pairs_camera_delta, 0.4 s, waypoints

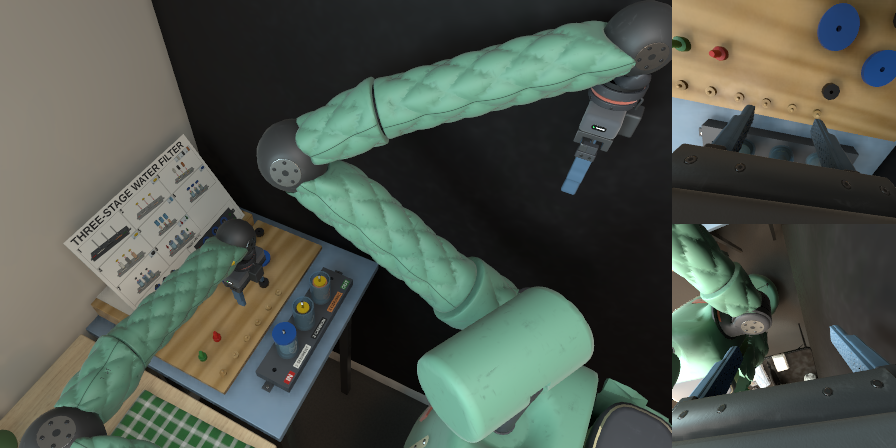R 386 -98 770, 2 64 77, 51 -66 54, 110. L -217 166 1243, 2 64 76, 46 -68 56, 71. Base. Camera 2059, -2 -64 -77

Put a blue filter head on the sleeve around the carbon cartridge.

R: position x=+0 y=+0 z=+1 rotation rx=+0.1 ry=+0.0 rz=+0.0 | L: position x=-77 y=-37 z=+112 rotation rx=+0.3 ry=-0.2 rz=+0.2 | base forward=+0 left=+0 turn_left=+0.0
